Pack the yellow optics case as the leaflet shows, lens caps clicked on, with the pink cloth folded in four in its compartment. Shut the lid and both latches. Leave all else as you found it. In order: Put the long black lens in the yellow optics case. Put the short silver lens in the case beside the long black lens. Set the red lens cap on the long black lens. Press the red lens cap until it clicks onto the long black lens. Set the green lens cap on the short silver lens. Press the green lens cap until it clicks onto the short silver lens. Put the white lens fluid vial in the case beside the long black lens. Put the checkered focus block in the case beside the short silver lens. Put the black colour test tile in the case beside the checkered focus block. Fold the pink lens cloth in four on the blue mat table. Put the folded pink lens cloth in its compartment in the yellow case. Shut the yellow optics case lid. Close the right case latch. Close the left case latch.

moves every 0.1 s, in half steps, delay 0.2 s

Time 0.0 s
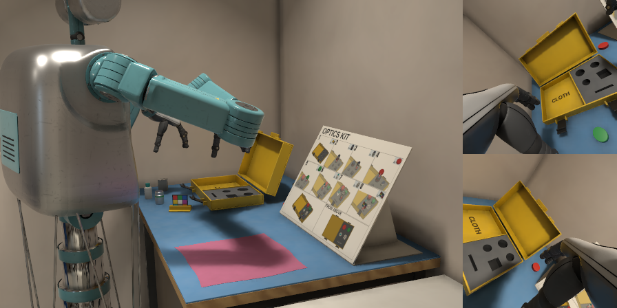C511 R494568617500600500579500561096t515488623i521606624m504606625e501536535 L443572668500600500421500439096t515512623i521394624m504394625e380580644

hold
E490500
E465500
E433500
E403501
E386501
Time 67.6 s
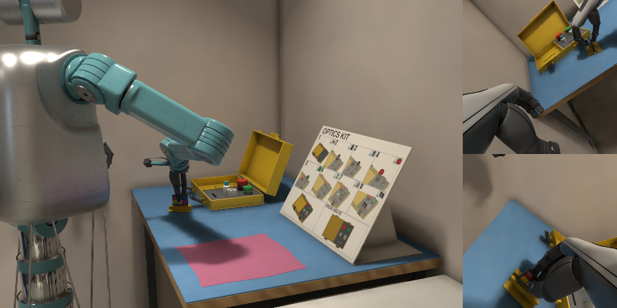C511 R452606633500600508506492600008t515535624i521559625m504558626e483548540 L377588669500600500413500451056t515489624i521418625m504418625e303579630

Ri500495500
Rt500502499i500499499m500498499
Rt500508497i500496498m500497498
Rt501515495i499493497m500496497
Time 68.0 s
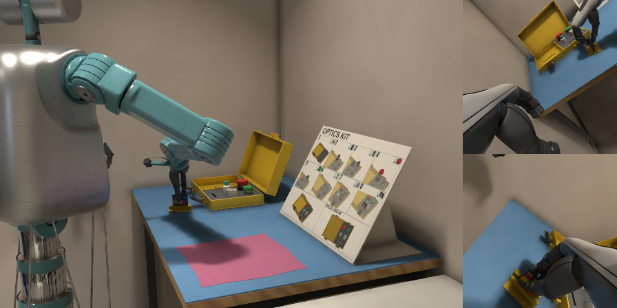C511 R452606633500600508506492600002t515537625i521554626m504553626e483548540 L377588669500600500413500451056t515489624i521418625m504418625e303579630

Rt501517494i499491496m501495497
hold
Ri499490496m501494497
hold
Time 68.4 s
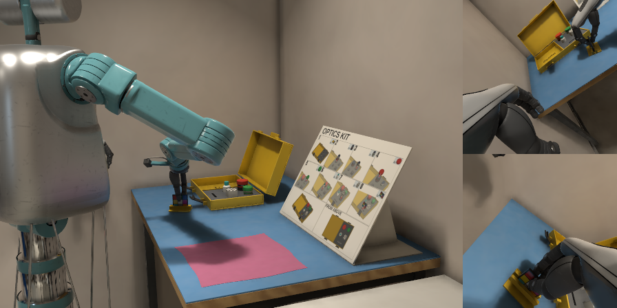C511 R452606633500600508506492600000t515539624i521554625m504553626e483548540 L377588669500600500413500451056t515489624i521418625m504418625e303579630

hold
R498480500
R498460500500502500500
R498450502500514500500
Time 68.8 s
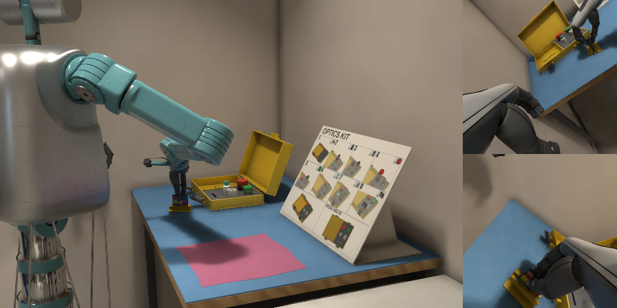C511 R452606633500600507506493600000t515539624i520554625m505553626e483548540 L377588669500600500413500451056t515489624i521418625m504418625e303579630

R499450506500526500500
R508462510500534500500
R522476516500538500500e496506526
R530486516500538500500
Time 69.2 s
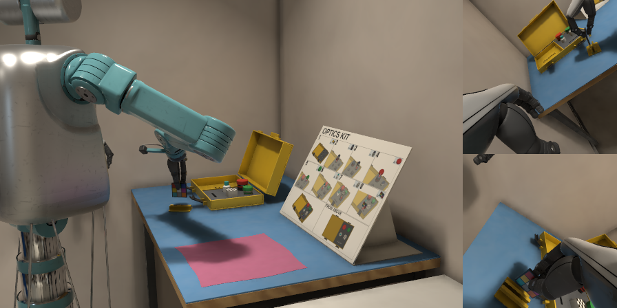C511 R452596634501600508519492598000t515539624i520554625m505553626e484546542 L377588669500600500413500451056t515489624i521418625m504418625e303579630

R534490515500538498500
R534496515500538498500
R535498517500538500500
R536500514500538500500
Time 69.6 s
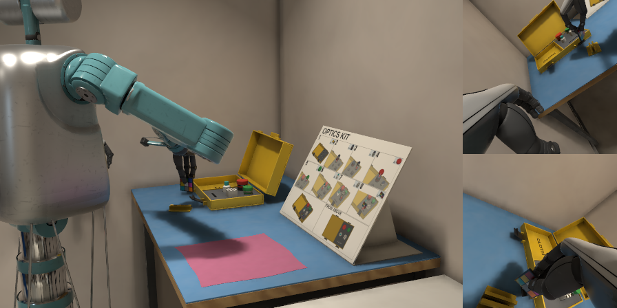C511 R458593637504600507546492589000t515539624i520554625m505553626e483548547 L377588669500600500413500451056t515489624i521418625m504418625e303579630

R536500514500538500500
R534500515500538500500
R534502515500538498500
R534504515500538498500e488504536
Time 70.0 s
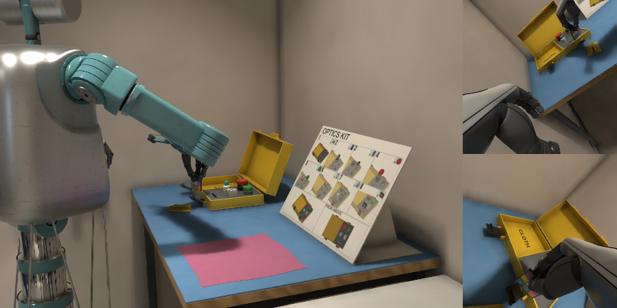C511 R466593640505600506569493572000t515539624i520554625m505553626e480551553 L377588669500600500413500451056t515489624i521418625m504418625e303579630

R536506512500538500500
R534508513500538500500
R532510513500536498500
R527514510500526498500
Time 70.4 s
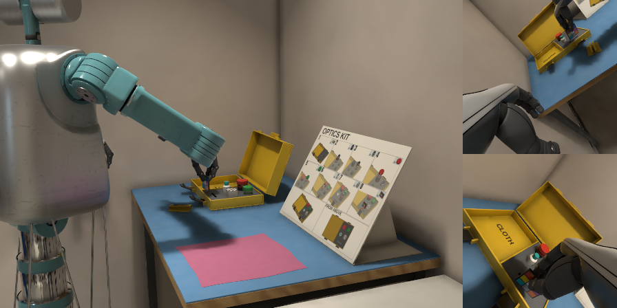C511 R474594643506600504587493549000t515539624i520554625m505553626e477553560 L377588669500600500413500451056t515489624i521418625m504418625e303579630

R520516506500516500500
R511512502
R502504502
hold
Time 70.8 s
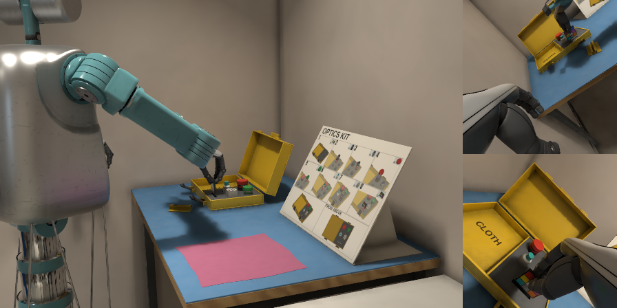C511 R479597645507600502594493534000t515539624i520554625m505553626e474554565 L377588669500600500413500451056t515489624i521418625m504418625e303579630

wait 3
R500502500500498500500
R500506500500496500500
R500510500500494500500
R500510500
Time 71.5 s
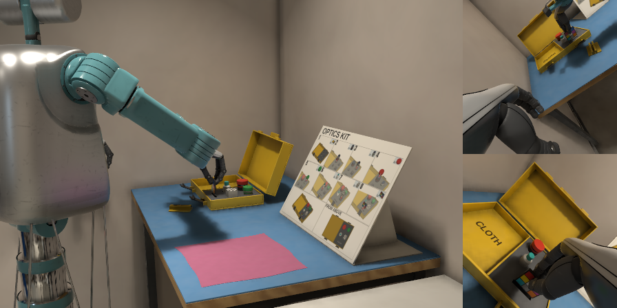C511 R479597645507600503594493535000t515539624i520554625m505553626e474554565 L377588669500600500413500451056t515489624i521418625m504418625e303579630

R500510500
R500512500
R500512500
R500510500
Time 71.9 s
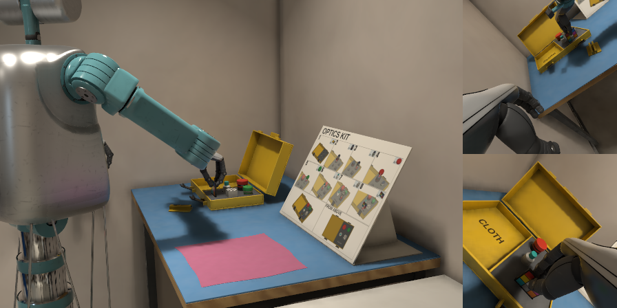C511 R479600645507600503593493537000t515539624i520554625m505553626e473555564 L377588669500600500413500451056t515489624i521418625m504418625e303579630

R500510500
R500510500
R500510500
R500510500
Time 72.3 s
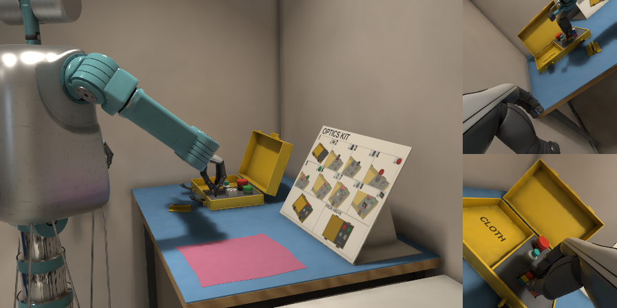C511 R479602645507600503593493537000t515539624i520554625m505553626e473556564 L377588669500600500413500451056t515489624i521418625m504418625e303579630

R500510500
R500510500
hold
hold
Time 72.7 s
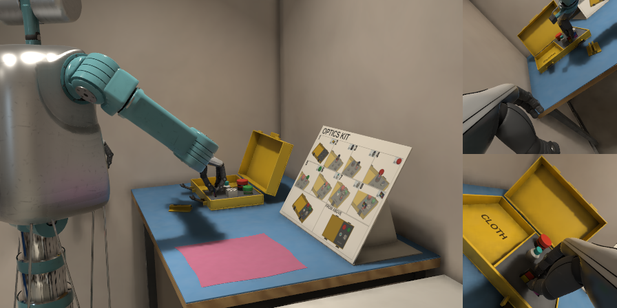C511 R479604645507600503593493537000t515539624i520554625m505553626e472556563 L377588669500600500413500451056t515489624i521418625m504418625e303579630

hold
Rt501508498i500495499m500497499
Rt500501500i500499500m500499500
Rt500499500i500501500m500501500
Rt500499499i500502499m500502499
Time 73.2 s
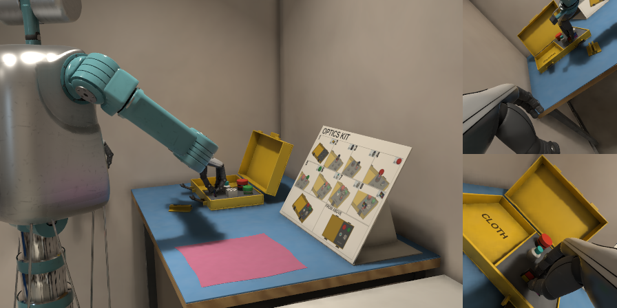C511 R479605645507600503593493537000t515539624i521554625m505553626e472557563 L377588669500600500413500451056t515489624i521418625m504418625e303579630

Rt500498499i500502499m500503499
Rt500498500i500503500m500503500
Rt500495500i500504500m500506500
Rt500497500
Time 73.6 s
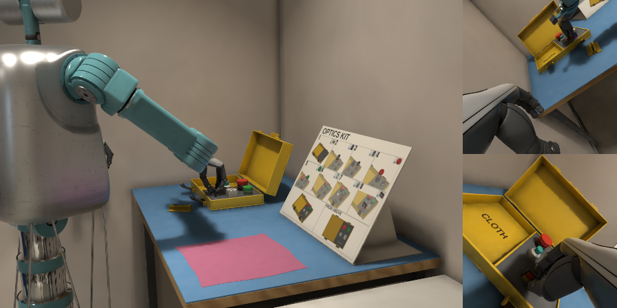C511 R479605645507600503593493537004t515536624i521556625m504555625e472557563 L377588669500600500413500451056t515489624i521418625m504418625e303579630

Rt500498500
hold
R498490500 L504498501
R496472501 L515494501500496500500
